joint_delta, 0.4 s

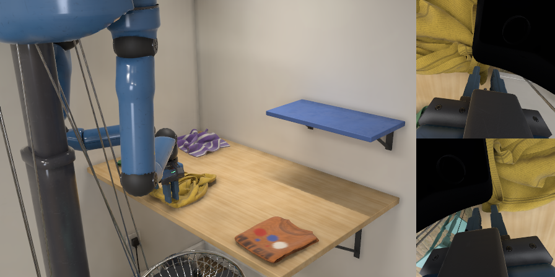R joints -40 -19 115 -1 -95 -50, 271 -63 45, 3 -1 -100, 100 0 3, 22. L joints -40 -18 115 -1 -95 -50, 270 60 45, 3 0 -100, -100 0 -3, 24. Torso joints 720. Base. Camera -616 -1298 815, 61 71 -34, 75 -66 -4

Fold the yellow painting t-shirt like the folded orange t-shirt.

R486487523511478515503 L483488524510476517503 B500500500
